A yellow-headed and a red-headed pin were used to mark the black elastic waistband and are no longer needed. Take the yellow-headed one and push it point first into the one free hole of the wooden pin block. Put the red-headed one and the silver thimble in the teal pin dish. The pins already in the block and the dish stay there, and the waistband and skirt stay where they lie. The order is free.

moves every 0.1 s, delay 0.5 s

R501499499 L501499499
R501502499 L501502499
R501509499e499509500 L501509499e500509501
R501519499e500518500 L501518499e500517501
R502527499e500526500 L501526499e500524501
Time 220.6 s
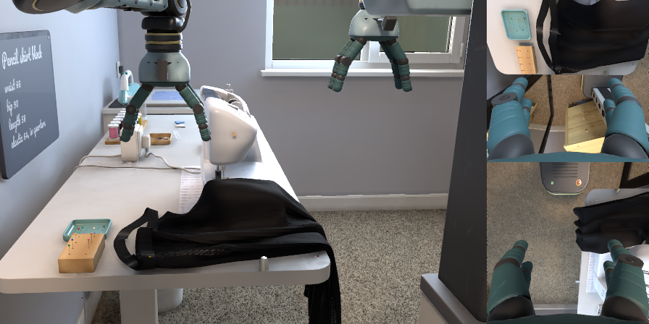C517 R560532486500600500400500492112t519434631i519566631m481566631r481434631e635485472 L468549457500600500600500508111t519566631i519434631m481434631r481566631e451488382

R501529499e500528500 L501529499e499526501
R501530499e500529500 L501530499e500527501
R501528499e500528500 L501528499e500527501
R501524499e500526500 L501524499e500527500
R501517499e499522501 L501517499e500524500
L501508499
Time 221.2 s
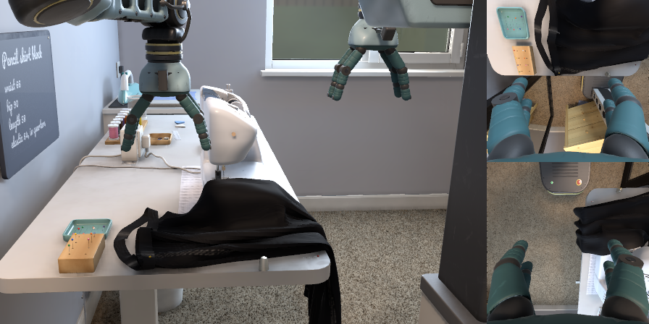C517 R560539486500600500400500492112t519434631i519566631m481566631r481434631e635492472 L469556457500600500600500508111t519566631i519434631m481434631r481566631e451495382

hold
hold
hold
hold
hold
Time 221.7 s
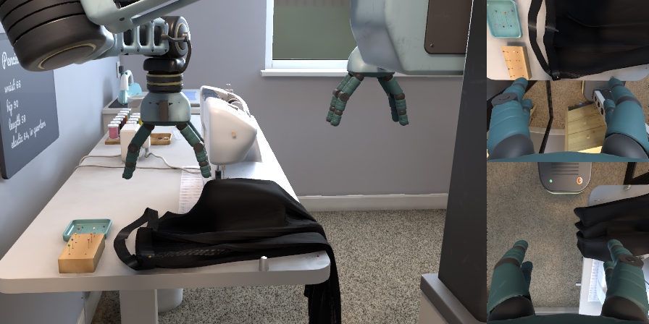C517 R560549486500600500400500492112t519434631i519566631m481566631r481434631e635503472 L469567457500600500600500508111t519566631i519434631m481434631r481566631e452506382

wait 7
L501503497502499501500t500489500i500511500m500511500r500489500
L500507494504497502500t500488500i500512500m500512500r500488500
L500513489508494504500t500489500i500511500m500511500r500489500
L499517485510491505500t500489500i500511500m500511500r500489500
L499520482512490505500t500489499i500511500m500511500r500489500
L498521482513490505500t500489494i500511496m500511496r500489496
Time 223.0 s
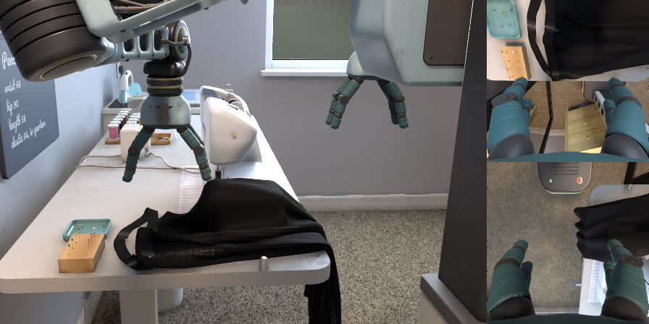C517 R560549486500600500400500492112t519434631i519566631m481566631r481434631e635503472 L468567457500600500600500509111t519564631i519436631m481436631r481564631e452506382

L498522482514490505500t500488487i500511490m500511490r500489490
L498522483514489505500t500484483i500515484m500515484r500485484
L498522483514489505500t500487486i500515484m500515484r500485484
L498522483514490505500t500490490i500512487m500512487r500488487
L498522482514490504500t500492494i500508491m500508491r500492491e542510466
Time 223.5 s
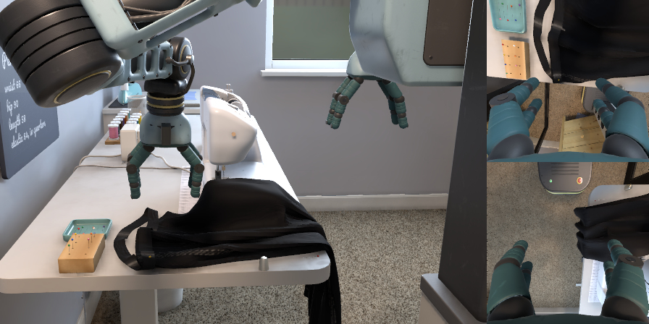C517 R560549486500600500400500492112t519434631i519566631m481566631r481434631e635503472 L468574451494599514598503520073t519544630i519454631m481454631r481546631e459511369

L498522482514491503500t500492497i500508495m500508495r500492495e551514467
L498521483514491503500t500490499i500509497m500509497r500491497e556516472
L498520486512492503500t500488500i500510499m500510499r500490499e554516479
L499519491509494502500t500495500i500512500m500512500r500488500e543515489
L500519495t500495500i500505500m500505500r500495500e531514497
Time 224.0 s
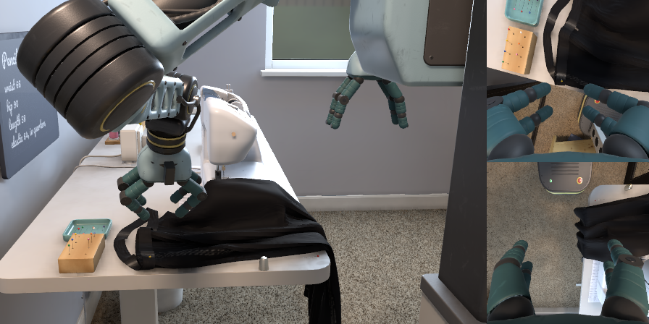C517 R560549486500600500400500492112t519434631i519566631m481566631r481434631e635503472 L466584445484593532593504536035t519525610i519473612m481473612r481527612e473514353

L500517499503499501500i500505500m500505500r500495500e520513502
L500516500t500497499i500502498m500502498r500498498e515512504
L500516501t500496497i500506496m500506496r500494496e512512506
L500515501t500499499i500502499m500502499r500498499e511512507
L500513501t500498499i500504498m500504498r500496498e511512507
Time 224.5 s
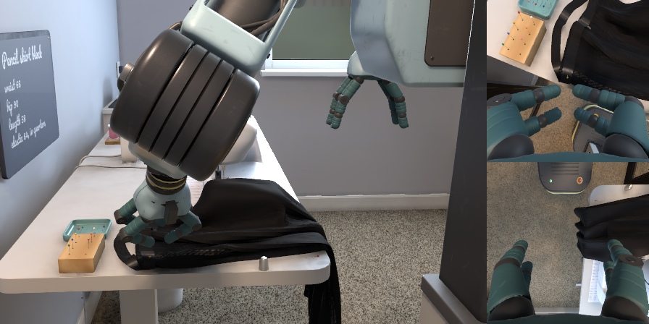C517 R560549486500600500400500492112t519434631i519566631m481566631r481434631e634503472 L465593440477587544589500546010t519513609i519486610m481486610r481514610e493521345

L500510501t500502502i500499502m500499502r500501502e510510506
L500506501i500499502m500499502
L500504501
hold
hold
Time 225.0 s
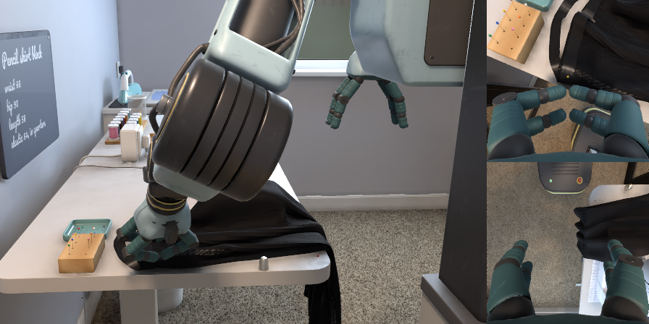C517 R560549486500600500400500492112t519434631i519566631m481566631r481434631e634503472 L464600441477586545589500546002t519509608i519491607m481491607r481509607e498526348

hold
hold
hold
L501499499
L502498498
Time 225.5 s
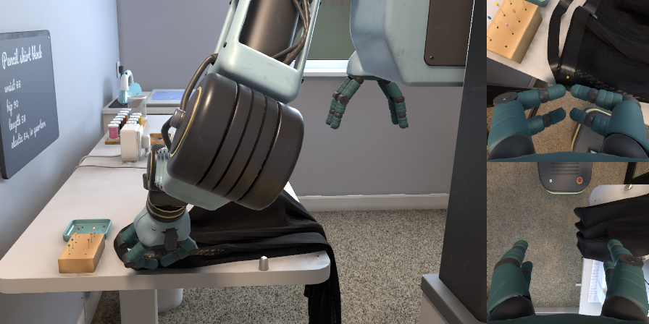C517 R560549486500600500400500492112t519434631i519566631m481566631r481434631e634503472 L464602442477586545589500546004t519511609i519490609m481490609r481510609e500528349

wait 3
L500502501
L499505502
L498510505
L497513506
L496514506
L497512506
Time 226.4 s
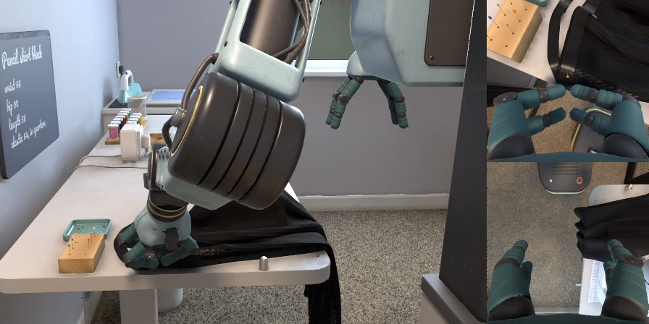C517 R560549486500600500400500492112t519434631i519566631m481566631r481434631e634503472 L464601441477586545589500546004t519511609i519490609m481490609r481510609e500528349

L498510505
L499508504
L499506502
hold
L500501500
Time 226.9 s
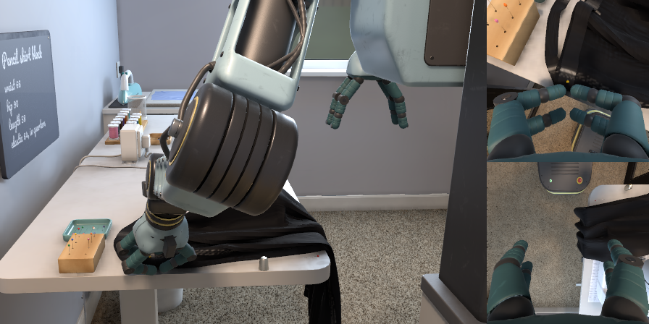C517 R560549486500600500400500492112t519434631i519566631m481566631r481434631e634503472 L463607444477586545589500546004t519511609i519490609m481490609r481510609e499531352

hold
hold
hold
hold
hold
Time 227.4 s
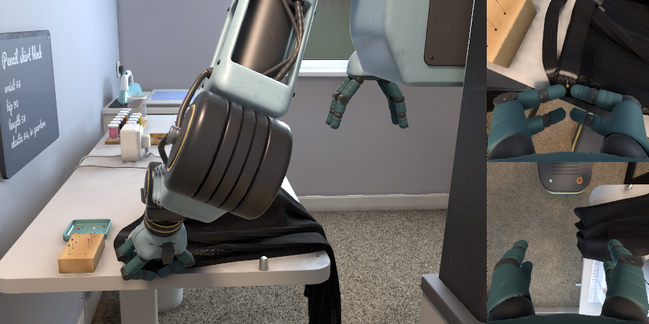C517 R560549486500600500400500492112t519434631i519566631m481566631r481434631e635503472 L462609445477586545589500546004t519511609i519490609m481490609r481510609e498532354

hold
hold
hold
Lt500495500i500505500m500505500r500495500
hold
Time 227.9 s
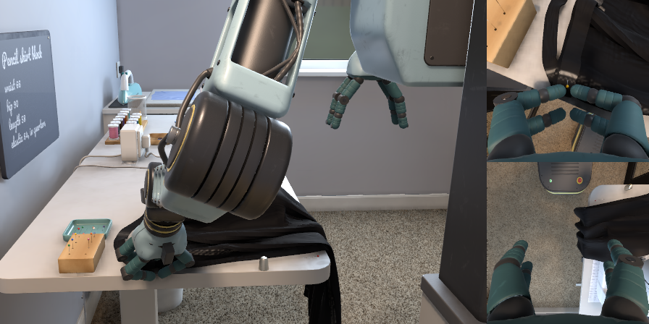C517 R560549486500600500400500492112t519434631i519566631m481566631r481434631e634503472 L462609445477586545589500546004t519511609i519490609m481490609r481510609e498532354

Lt500495500i500505500m500505500r500495500
Lt500495500i500505500m500505500r500495500
Lt500494500i500505500m500505500r500495500
Lt500494499i500506499m500506499r500494499
Lt500498498i500503498m500504497r500496497
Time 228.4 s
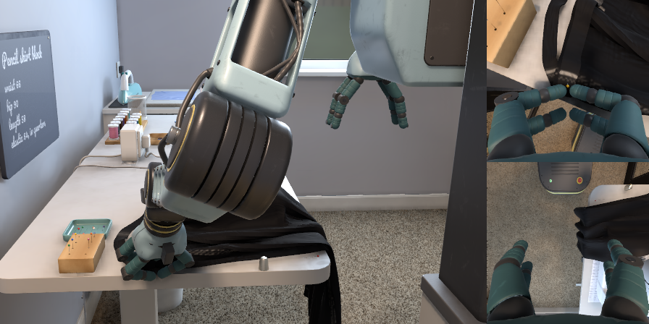C517 R560549486500600500400500492112t519434631i519566631m481566631r481434631e634503472 L462609445477586545589500546000t519507609i519493609m481493609r481508609e498532354

Lt500493493i500511491m500511491r500489491
Lt500489489i500517484m500517484r500483484
Lt500486487i500520481m500519481r500481481
Lt500487488
hold
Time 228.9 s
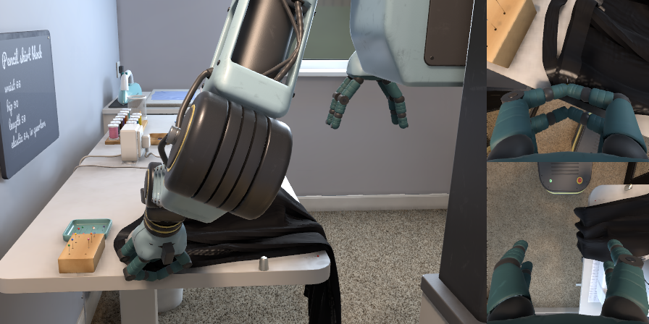C517 R560549486500600500400500492112t519434631i519566631m481566631r481434631e634503472 L462609445477586545589500546000t519504611i519494612m481494612r481506612e498532354

hold
hold
L501497499497500498500
L501494499494500497500
L501490499489500494500
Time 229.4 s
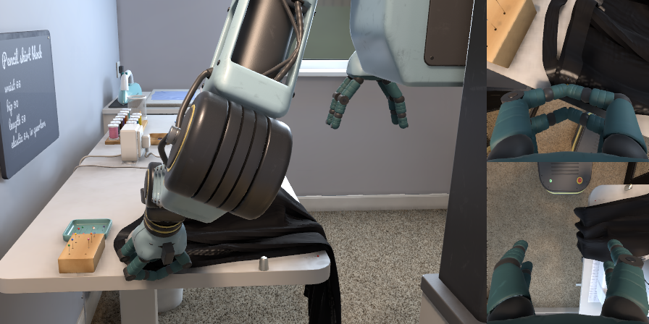C517 R560549486500600500400500492112t519434631i519566631m481566631r481434631e634503472 L462609445477586545589500546000t519504610i519494611m481495610r481505610e498532354

L501487498485500492500
L502484498482500491500
L502483498481500490500
L502483499480500490500e475506525
L501483500480500490500
L501484501479500489500
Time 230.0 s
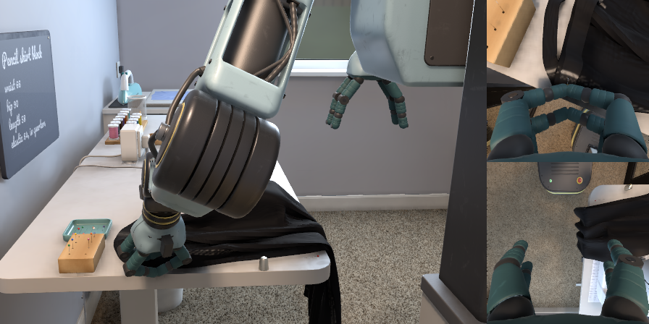C517 R560549486500600500400500492112t519434631i519566631m481566631r481434631e634503472 L462607445482592535589500546000t519504610i519494611m481495610r481505610e493532356

L500485502478500489500
L499485503478500489500e467498541
L499485503478500489500e462490542
L499484503478500489500e459483543
L498485503478500489500e462480543
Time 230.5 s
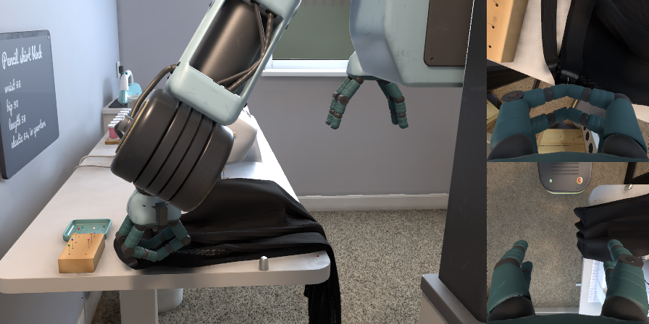C517 R560549486500600500400500492112t519434631i519566631m481566631r481434631e635503472 L463601444496600508589500546000t519504610i519494611m481495610r481505610e483534366

L497484503479500489500r500482483e469482543
L497484503480499490500e477484541
L498483503483499491500e483486536
L498483503485499492500e488487533
L499483503486500492500e491488530
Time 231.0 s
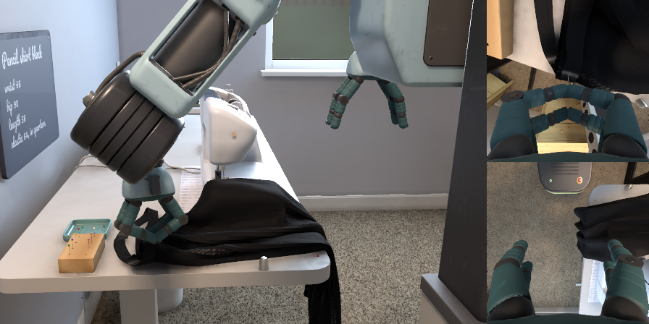C517 R560549486500600500400500492112t519434631i519566631m481566631r481434631e635503472 L463595445511597477589500545000t519504610i519494611m481495610r481505610e468530383

L499483503487500493500e493490529
L499483503488500494500e494491525
L499484502491500495500e495491520
L499485501494500497500e495491513
L500485500e495491507
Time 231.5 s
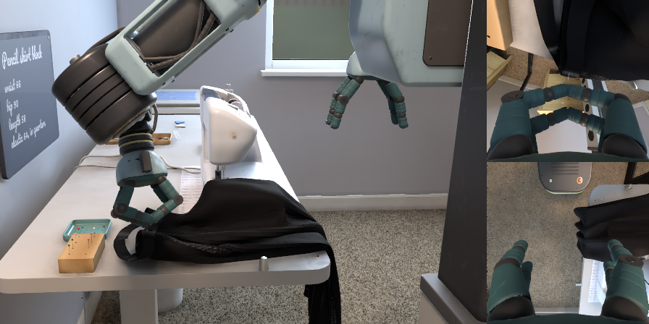C517 R560549486500600500400500492112t519434631i519566631m481566631r481434631e635503472 L462588446524585453589500546000t519504610i519494611m481495610r481505610e460524398

L500486500e494491503
L501486500e494491502
L501486500e494491502
L500486500e494491501
L500487500e495491501
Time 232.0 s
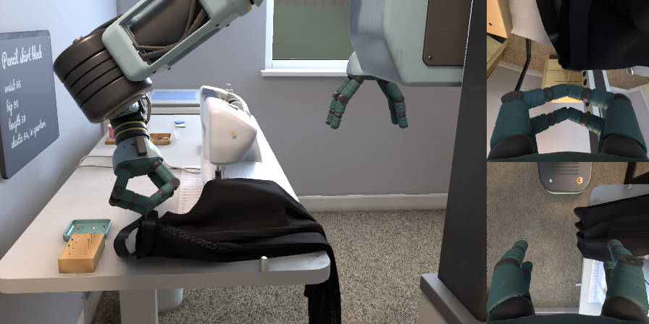C517 R560549486500600500400500492112t519434631i519566631m481566631r481434631e635503472 L462582447529577443589500546000t519504610i519494611m481495610r481505610e458520405

L500487500e495491501
L501487500e495491502
L501487499e495491501
L501488499e495491503
L500490499e496492502
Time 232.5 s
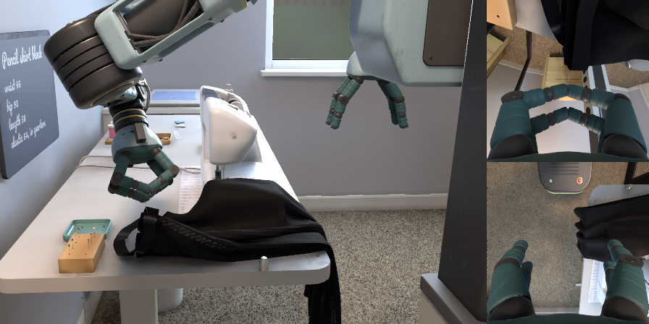C517 R560549486500600500400500492112t519434631i519566631m481566631r481434631e635503472 L461576447529577443589500546000t519504610i519494611m481495610r481505610e455516405

Le498495503
hold
L501499499
hold
hold
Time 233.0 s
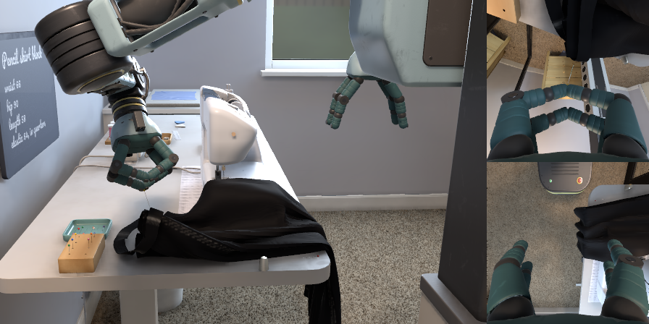C517 R560549486500600500400500492112t519434631i519566631m481566631r481434631e635503472 L461571448529577443589500546000t519504610i519494611m481495610r481505610e453511405

hold
L498500498501503501500
L495501497502507502500e497494501
L490504495503512504500e494488500
L486505493504517506500e493485500
L482506493504520507500e493483499
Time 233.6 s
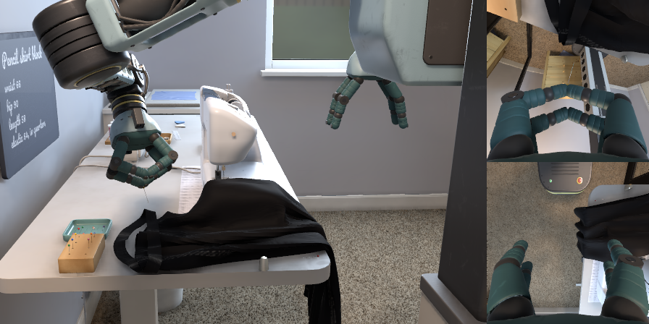C517 R560549486500600500400500492112t519434631i519566631m481566631r481434631e635503472 L461571448529577443589500546000t519504610i519494611m481495610r481505610e452511405

L480506492504521507500
L480506493503522507500
L480506494502522507500
L480506495500522507500
L480505495499522508500
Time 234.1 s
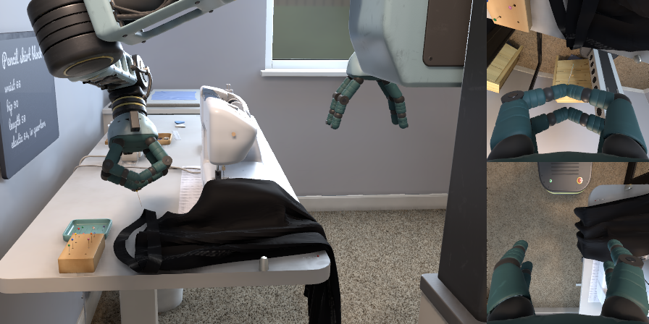C517 R560549486500600500400500492112t519434631i519566631m481566631r481434631e635503472 L456573446514580442596504529000t519504610i519494611m481495610r481505610e450506404

L481505496498523508500
L481505496497522508500
L481505497496522508500
L482505497494521508500
L482505498493521508500
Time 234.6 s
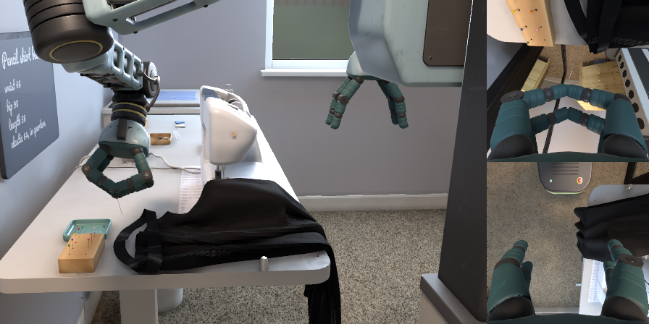C517 R560549486500600500400500492112t519434631i519566631m481566631r481434631e635503472 L446576444488582443599513498000t519504610i519494611m481495610r481505610e449503404

L483505498492520508500
L485507499493518508500
L488510499493515507500
L492515499495510505500
L496519499
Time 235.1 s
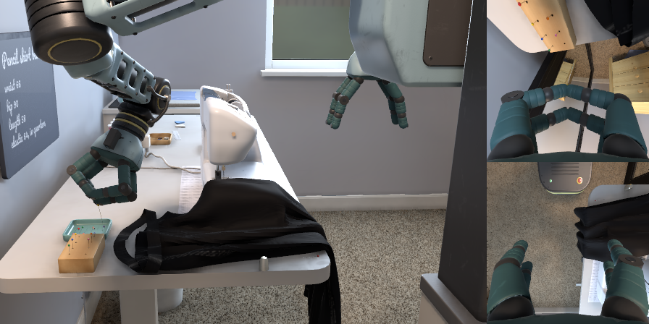C517 R560549486500600500400500492112t519434631i519566631m481566631r481434631e635503472 L437578443461575446591523466000t519504610i519494611m481495610r481505610e449504404

L499520499
L501518499500501500500
L501513499
L501508499
L501504499
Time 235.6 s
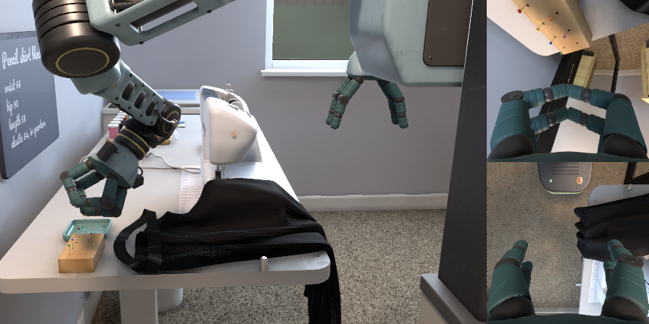C517 R560549486500600500400500492112t519434631i519566631m481566631r481434631e635503472 L432583443445566449581526447000t519504610i519494611m481495610r481505610e451508406

L501503499
hold
hold
hold
hold
